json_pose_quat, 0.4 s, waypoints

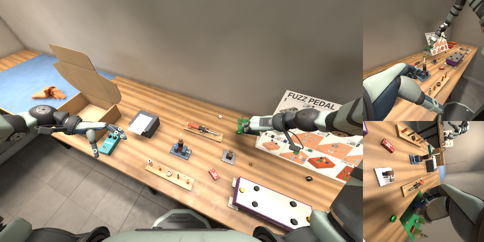R 468 -296 158, 42 -9 -90, 19 98 -1, 12, tips 13 28 104, 20 53 105, 5 53 105, -8 36 47. L 354 239 225, -56 -51 -66, -67 75 -1, 81, tips 13 10 103, 18 -89 104, 3 -89 105, -11 -90 102. Base. Head 0 52. Camera 130 1 644, 62 0 -78, 0 -100 0
{"right": {"position": [0.468, -0.296, 0.158], "rotation": [0.219, 0.093, 0.971, -0.024], "gripper": 0.012, "thumb": [0.013, 0.028, 0.104], "index": [0.020, 0.053, 0.105], "middle": [0.005, 0.053, 0.105], "ring": [-0.008, 0.036, 0.047]}, "left": {"position": [0.354, 0.239, 0.225], "rotation": [0.384, 0.323, -0.852, 0.151], "gripper": 0.081, "thumb": [0.013, 0.010, 0.103], "index": [0.018, -0.089, 0.104], "middle": [0.003, -0.089, 0.105], "ring": [-0.011, -0.090, 0.102]}, "base": [0.000, 0.000, 0.000], "head": [-0.001, 0.900]}

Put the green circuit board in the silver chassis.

{"right": {"position": [0.407, -0.344, 0.152], "rotation": [0.218, 0.073, 0.973, -0.019], "gripper": 0.000, "thumb": [0.015, 0.048, 0.097], "index": [0.019, 0.043, 0.101], "middle": [0.005, 0.043, 0.101]}, "head": [-0.002, 0.899]}
